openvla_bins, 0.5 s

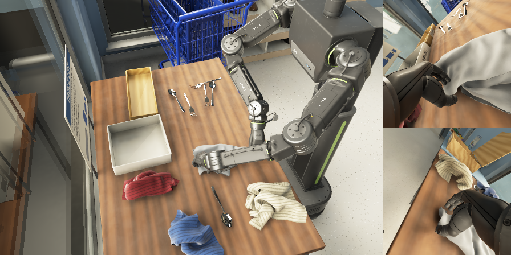R 289 111 1360, 3 68 73, -6 73 -68, 46, tips 12 10 104, 17 68 105, 3 69 105, -10 69 102, -23 71 92. L 57 168 1316, 2 66 75, 53 63 -57, 34, tips 12 -16 104, 17 -62 105, 4 -63 105, -10 -64 102, -24 -65 92. Base. Camera 1906, -3 -67 -74

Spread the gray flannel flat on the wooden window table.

128 130 129 128 128 128 130 128 131 128 128 125 128 128 125 128 128 125 128 128 126 128 128 129 129 128 128 128 94 128 125 128 128 131 128 128 130 128 128 130 128 128 131 128 128 128 128
